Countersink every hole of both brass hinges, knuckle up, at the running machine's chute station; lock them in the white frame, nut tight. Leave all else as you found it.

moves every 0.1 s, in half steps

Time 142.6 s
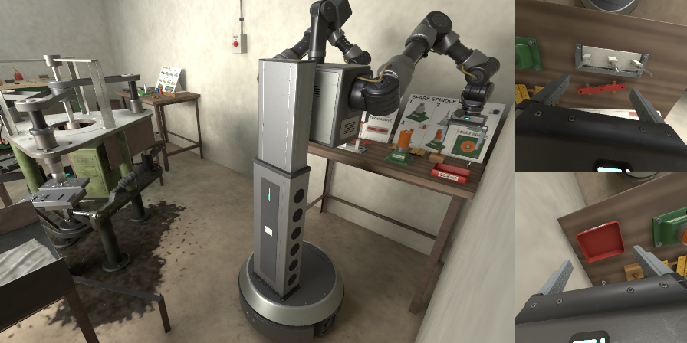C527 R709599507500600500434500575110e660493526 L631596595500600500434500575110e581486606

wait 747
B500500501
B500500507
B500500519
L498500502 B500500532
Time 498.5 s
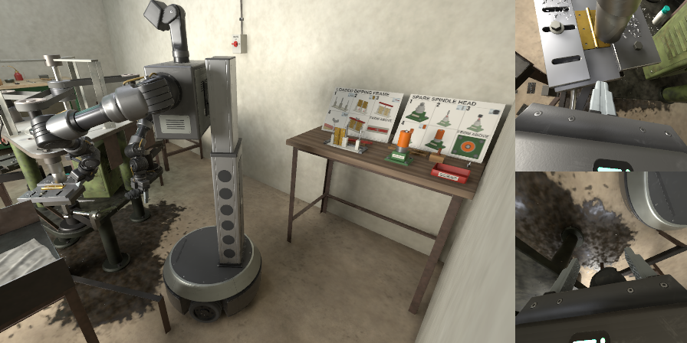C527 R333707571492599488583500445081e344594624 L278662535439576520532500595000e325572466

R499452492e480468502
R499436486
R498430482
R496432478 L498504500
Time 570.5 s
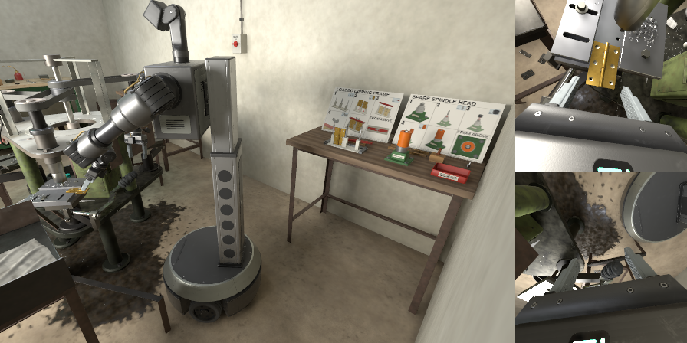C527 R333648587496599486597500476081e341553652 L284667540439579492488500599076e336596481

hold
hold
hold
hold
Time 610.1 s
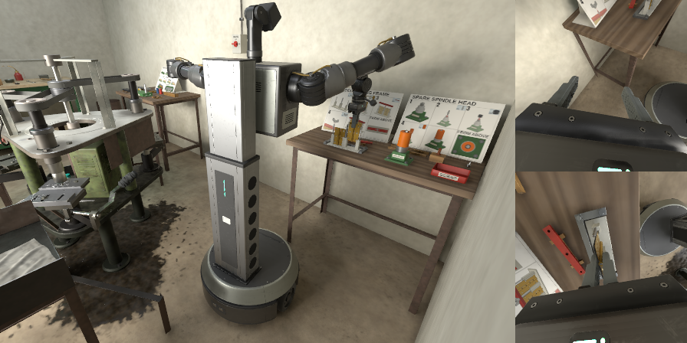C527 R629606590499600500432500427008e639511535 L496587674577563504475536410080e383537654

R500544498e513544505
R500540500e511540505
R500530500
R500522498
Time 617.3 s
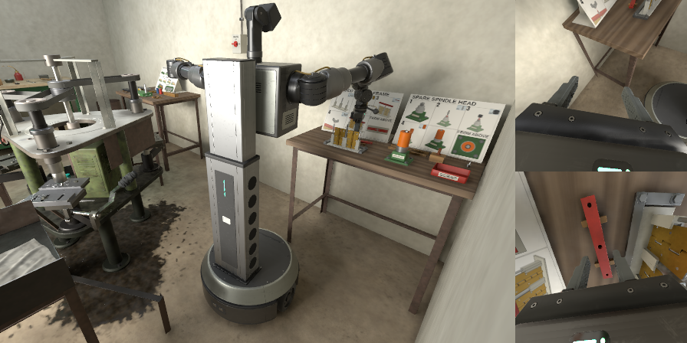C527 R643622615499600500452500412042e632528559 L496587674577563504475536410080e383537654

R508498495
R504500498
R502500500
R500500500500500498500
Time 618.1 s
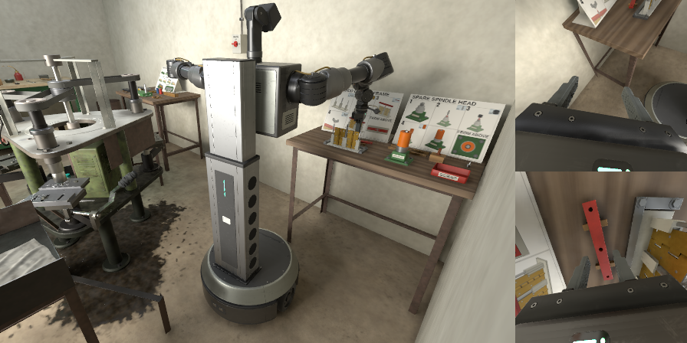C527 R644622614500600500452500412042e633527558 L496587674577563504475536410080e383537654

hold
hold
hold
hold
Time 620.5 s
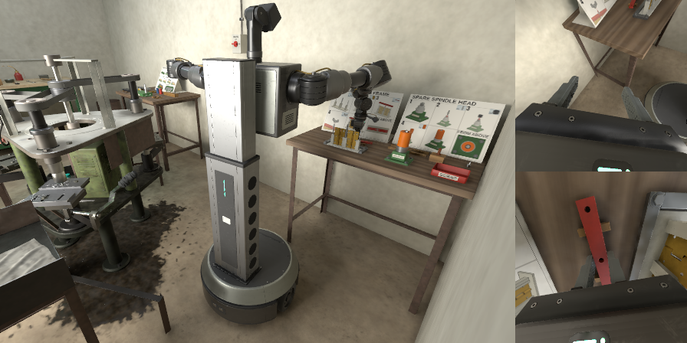C527 R644633614499600500453500412024e633535560 L496587674577563504475536410080e383537654

hold
hold
hold
hold
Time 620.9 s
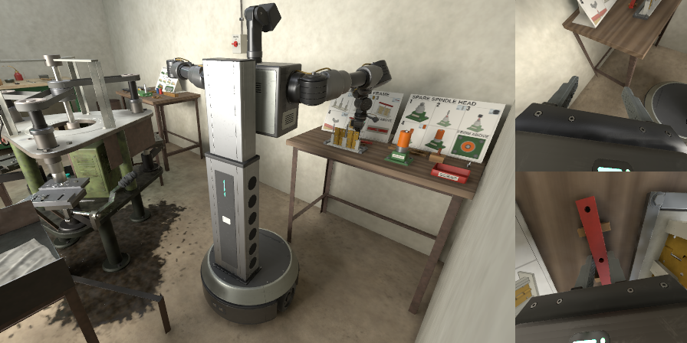C527 R644633614499600500453500412024e633535560 L496587674577563504475536410080e383537654

hold
hold
hold
hold
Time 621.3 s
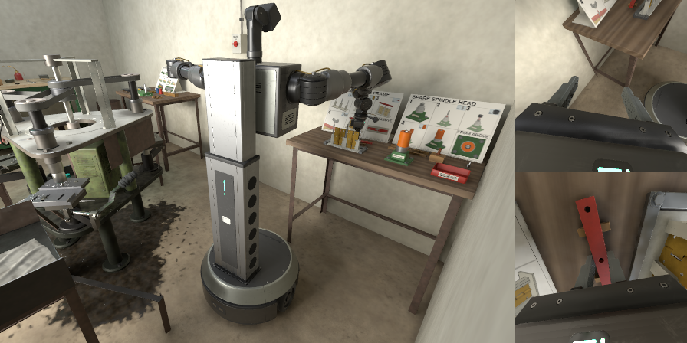C527 R644633614499600500453500412024e633535560 L496587674577563504475536410080e383537654

hold
hold
hold
hold
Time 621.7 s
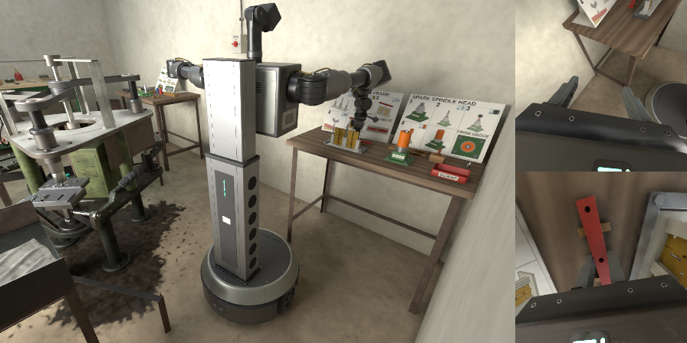C527 R644633614499600500453500412024e633535560 L496587674577563504475536410080e383537654

R502480500
R502458500
R500428500
R498408498
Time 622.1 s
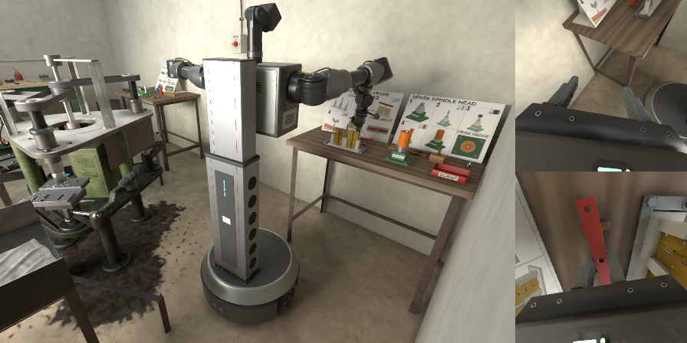C527 R645626614499600500453500412024e633531559 L497587674577563504475536410080e383537654

R498390500e493430489
R498386500e489426487
R494388497500502500500e487426485
R483396488500508500500
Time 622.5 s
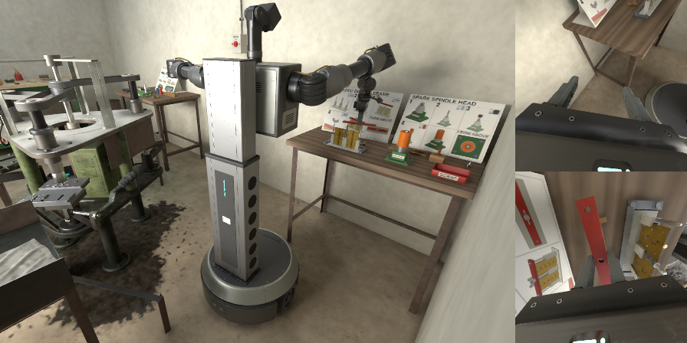C527 R644604614500600501452500412024e632517556 L497587674577563504475536410080e383537654

R457422470500518500500
R433454452500528500500e511460449
R424492445500532500500e513474450
R431518452500530502500e515494464
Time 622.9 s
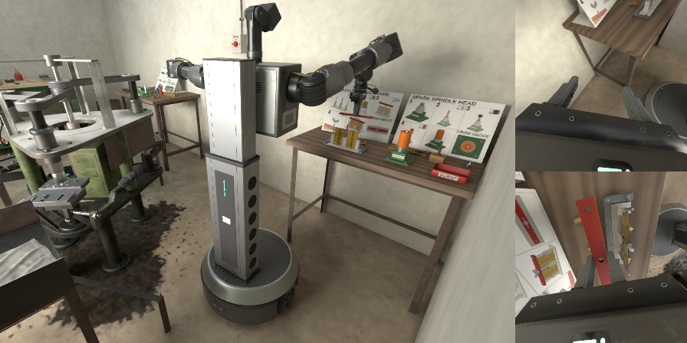C527 R633594606501600501438501421024e633508546 L497587674577563504475536410080e383537654

R457536470498518502500
R481540490498508502500
R498528498
R500510500
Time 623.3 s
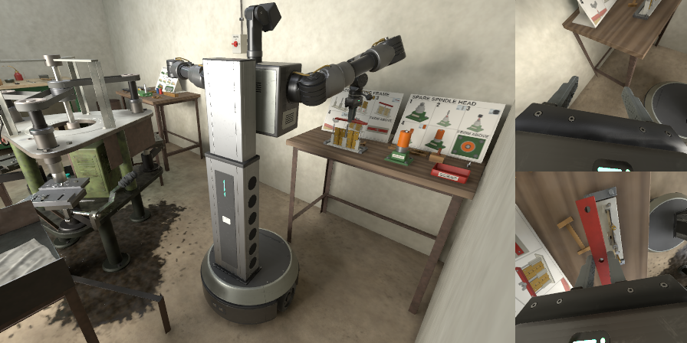C527 R628601603500600500432500427024e635511545 L497587674577563504475536410080e383537654

hold
R498498498
hold
hold
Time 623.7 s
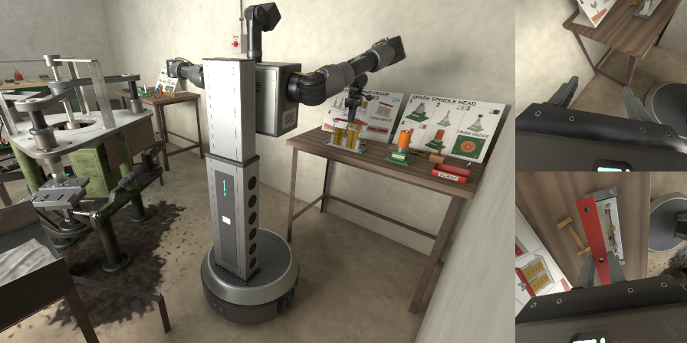C527 R628601602500600500432500427024e635512545 L496587674577563504475536410080e383537654

hold
hold
hold
hold
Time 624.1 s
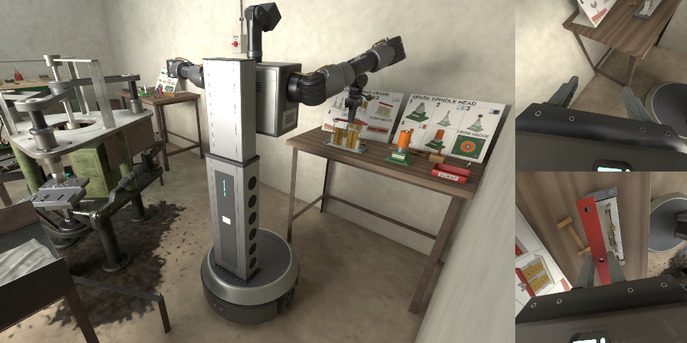C527 R628601603500600500432500427024e635512545 L496587674577563504475536410080e383537654

hold
hold
hold
hold
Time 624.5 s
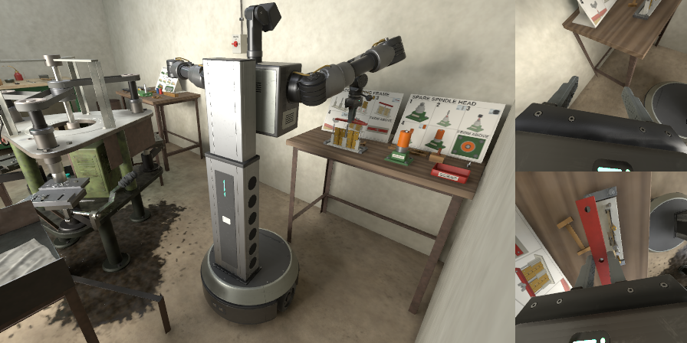C527 R628601603500600500432500427024e635512545 L497587674577563504475536410080e383537654

hold
R487496487
R474498476
R469502471
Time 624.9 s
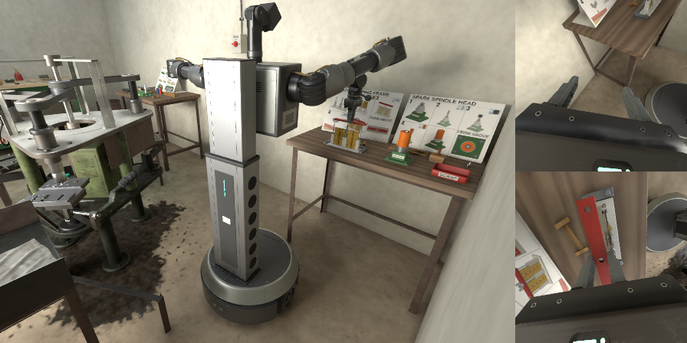C527 R626601601500600500432500427024e636511543 L497587674577563504475536410080e383537654

R475506474
R487506485500500500500
hold
hold
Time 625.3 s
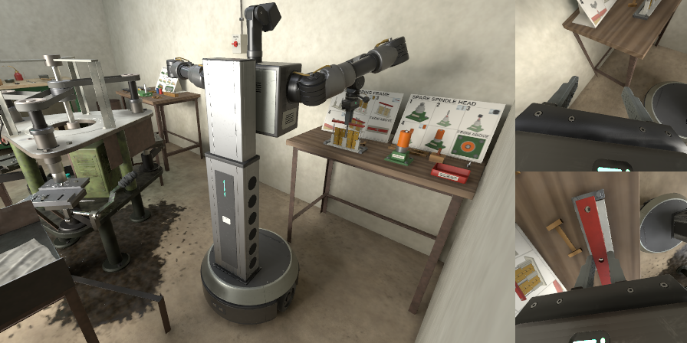C527 R622602597500600500432500427024e637512541 L497587674577563504475536410080e383537654

hold
hold
hold
hold
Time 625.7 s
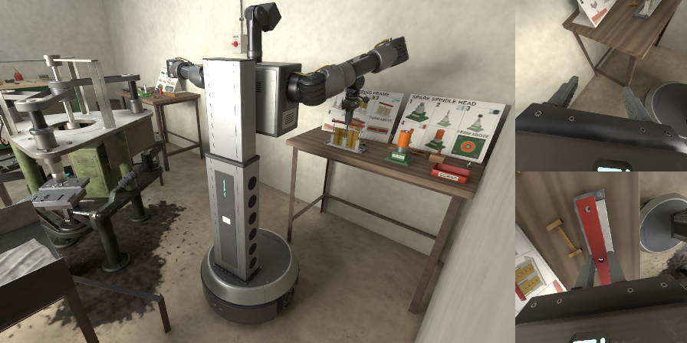C527 R622602597500600500432500427024e637512541 L496587674577563504475536410080e383537654

hold
R498502500
R498508498
R498510498
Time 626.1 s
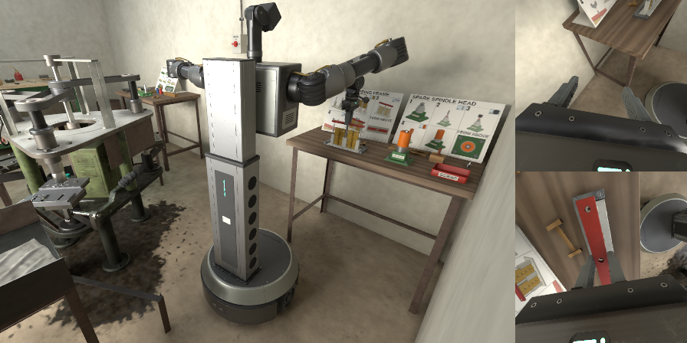C527 R622603597500600500432500427024e637513541 L496587674577563504475536410080e383537654

R500496500
hold
hold
hold
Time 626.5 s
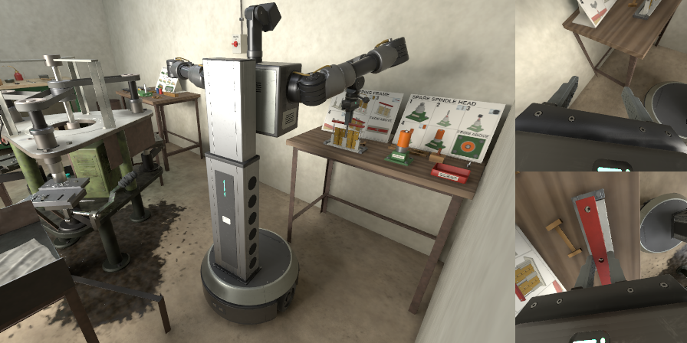C527 R622603597500600500432500427024e637513541 L497587674577563504475536410080e383537654

hold
R500498500
hold
hold
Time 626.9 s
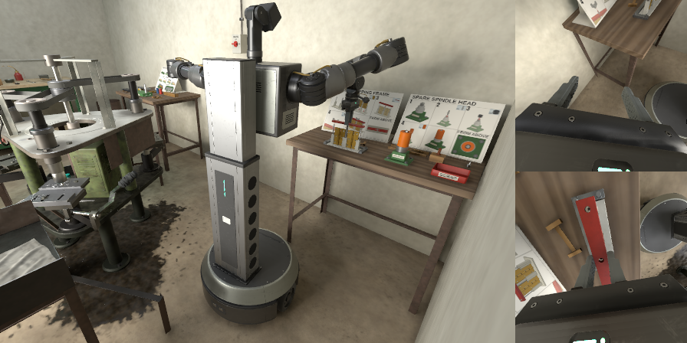C527 R622603597500600500432500427024e637513541 L497587674577563504475536410080e383537654

hold
R500500500
R500502500
hold
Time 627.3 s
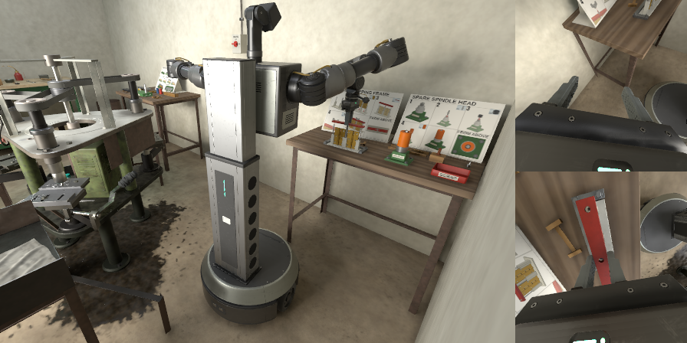C527 R622603597500600500432500427024e637513541 L497587674577563504475536410080e383537654

R498502500
R498502500
R498504500
R500502500
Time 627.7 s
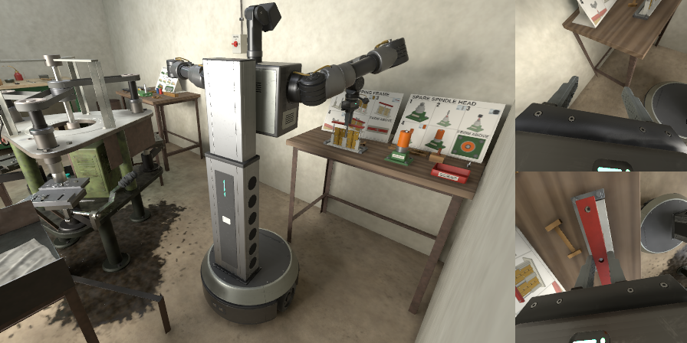C527 R622604597500600500432500427024e637513542 L497587674577563504475536410080e383537654

R500502500
R500502500
R498502498
R498502498
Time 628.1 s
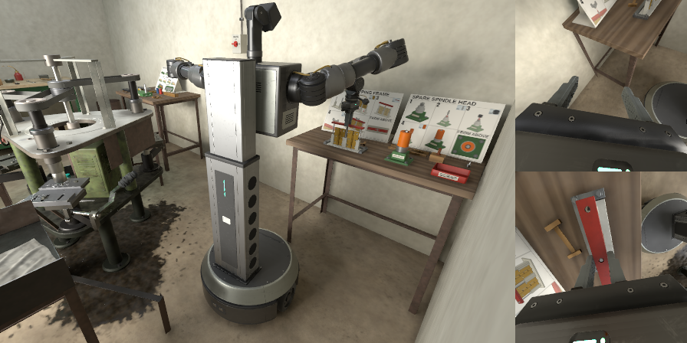C527 R622605597500600500432500427024e637514542 L497587674577563504475536410080e383537654

R500502500
R500502500
R500504500
hold
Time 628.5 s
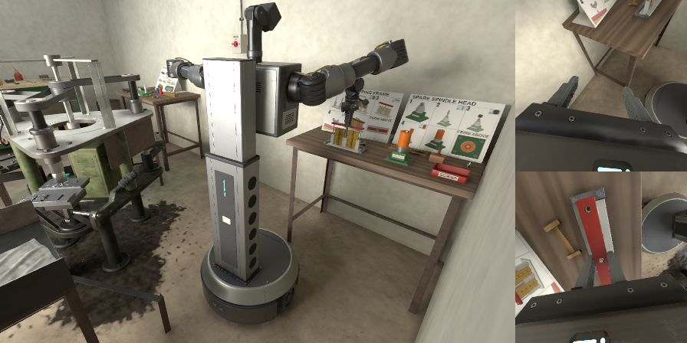C527 R622606597500600500432500427024e637514542 L497587674577563504475536410080e383537654

R500502500
R500502500
hold
R498502500
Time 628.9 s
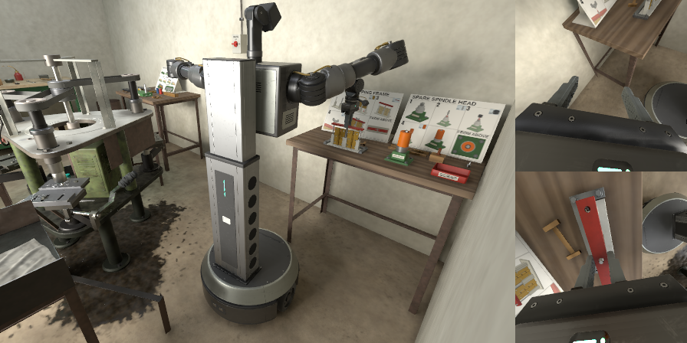C527 R622606597500600500432500427024e638515542 L497587674577563504475536410080e383537654

R498502500
R498504500
R500502500
R500502500
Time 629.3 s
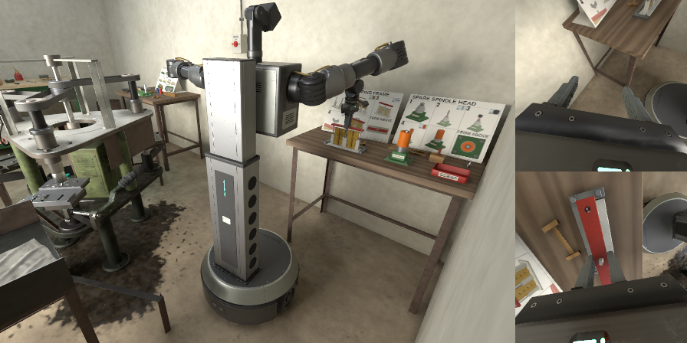C527 R622607597500600500432500427024e638516542 L497587674577563504475536410080e383537654

R500502500
hold
R500502500
R498502500
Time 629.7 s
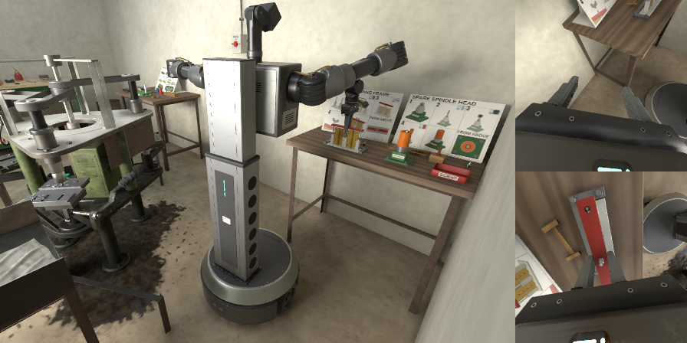C527 R622608597500600500432500427024e638516542 L497587674577563504475536410080e383537654

R498504500
hold
R498502500
R500502500
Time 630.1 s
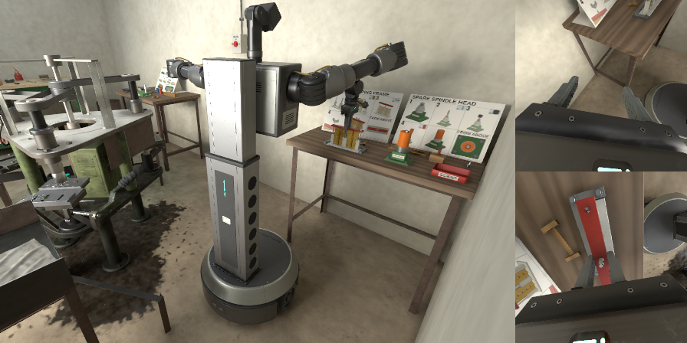C527 R622609597500600500432500427024e638517543 L497587674577563504475536410080e383537654

R500502500
R500504500
hold
R498502500
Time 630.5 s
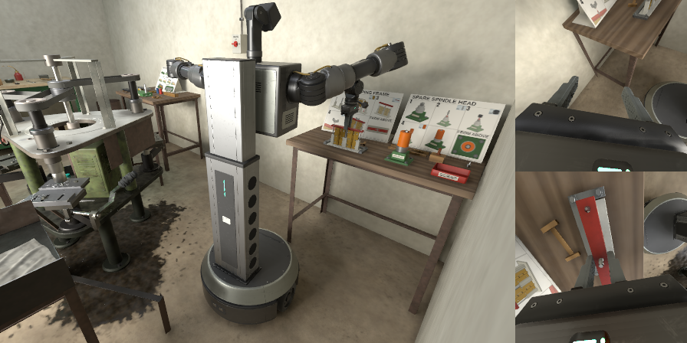C527 R622609597500600500432500427024e638517543 L496587674577563504475536410080e383537654

R500502500
hold
R500502502
R502502500
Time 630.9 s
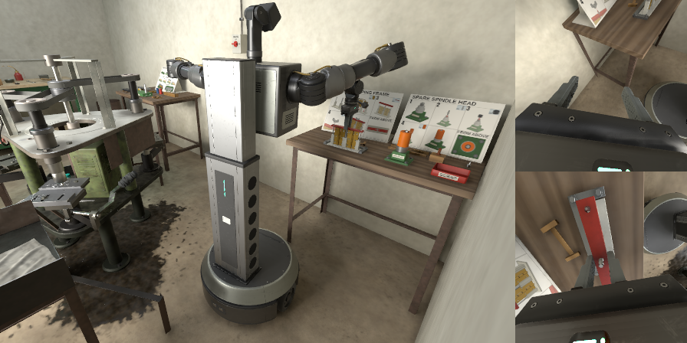C527 R622609597500600500432500427024e638517543 L496587674577563504475536410080e383537654

R502502498
R500502498
hold
R498502498
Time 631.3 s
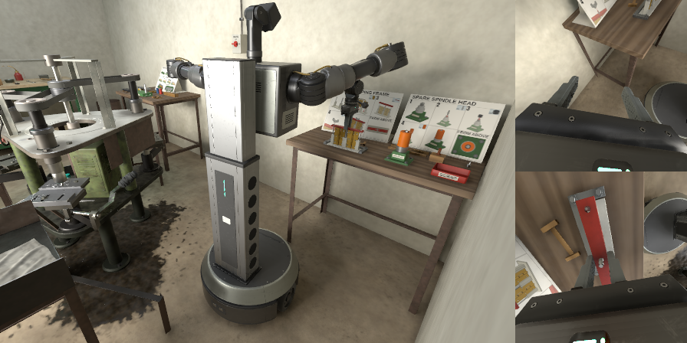C527 R622609597500600501432500427024e638517542 L496587674577563504475536410080e383537654

hold
hold
R496502500
R496502502
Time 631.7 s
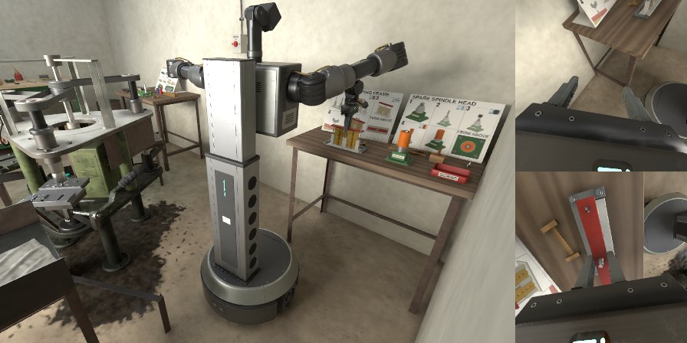C527 R622609597500600501432501427024e638517542 L497587674577563504475536410080e383537654

R498500502
R498502504
hold
R501500506
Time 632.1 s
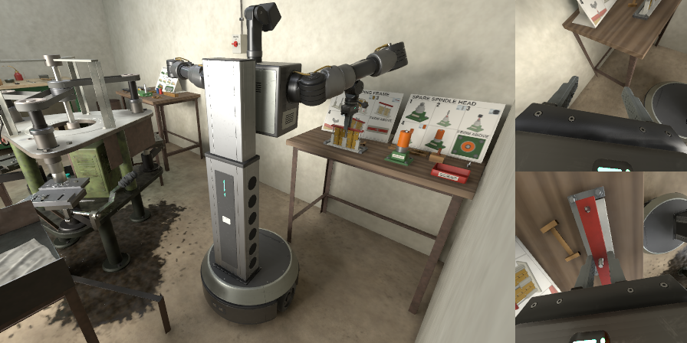C527 R622609597500600500432500427024e638517543 L496587674577563504475536410080e383537654

R503502506
hold
R502500502
hold
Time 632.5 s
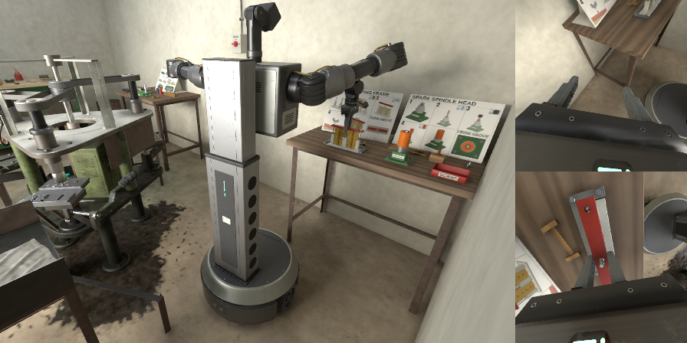C527 R622609597500600500432500427024e638517543 L496587674577563504475536410080e383537654

R504502500
hold
R504502498
R502502496
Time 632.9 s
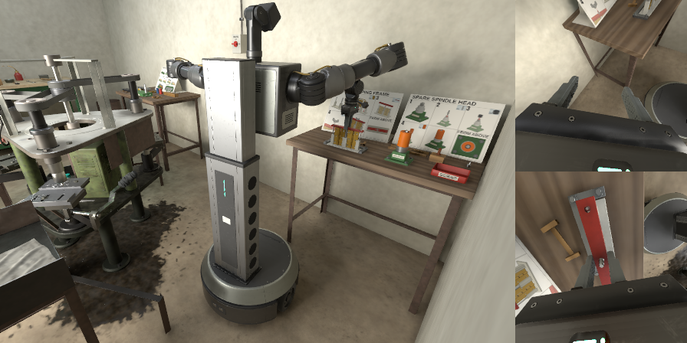C527 R622609597500600500432500427024e638517543 L496587674577563504475536410080e383537654

R501502494
hold
R499502494
R495502494
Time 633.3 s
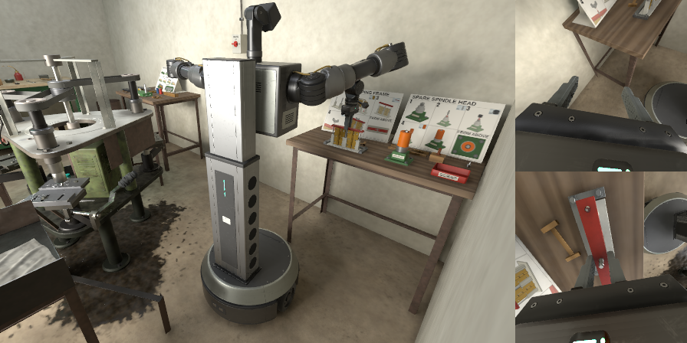C527 R623609597500600501432501427024e638517542 L496587674577563504475536410080e383537654

R496502496
R494502499
hold
R492502501
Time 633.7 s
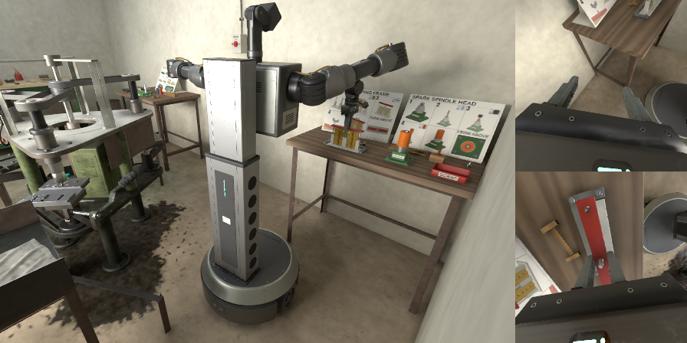C527 R622609597500600501432501427024e638517542 L497587674577563504475536410080e383537654

R492502503
R492502505
hold
R496500502
